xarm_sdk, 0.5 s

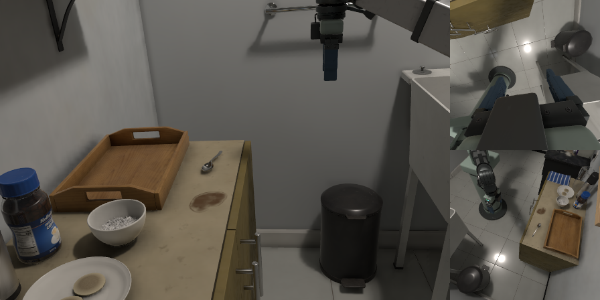R 529 -542 1032, 1 0 -100, -6 -100 0, 87. Camera 641 458 1277, 15 -90 -41, -99 -12 -8
arm.set_servo_cartesian([529.1, -542.0, 1032.5, -179.8, -0.4, -3.6])
arm.set_gripper_position(790)

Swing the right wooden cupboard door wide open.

arm.set_servo_cartesian([559.6, -476.7, 982.1, -175.3, -2.0, -41.7])
arm.set_gripper_position(401)
